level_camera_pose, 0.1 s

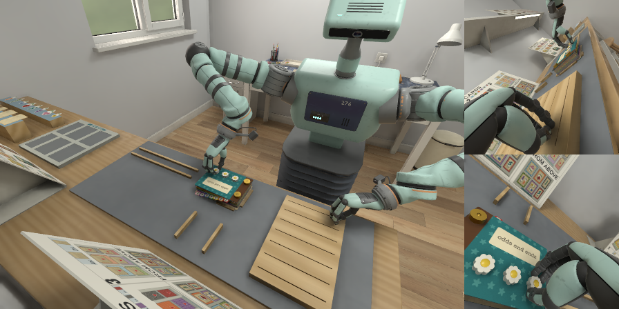R -45 469 568, 0 100 0, -78 0 -63, 14, tips 12 26 104, 21 51 105, 5 53 105. L 283 487 389, -41 91 -5, 91 41 8, 0, tips 12 -36 100, 20 -40 103, 3 -36 103. Base. Camera 1345, 1 58 81, 100 -2 0
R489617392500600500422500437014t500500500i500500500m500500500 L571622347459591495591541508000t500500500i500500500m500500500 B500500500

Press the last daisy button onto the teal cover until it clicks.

R489618392500600500422500437000t502509498i499497499m500494498 L570623347459591496591541508000t497503500i499502500m498495503
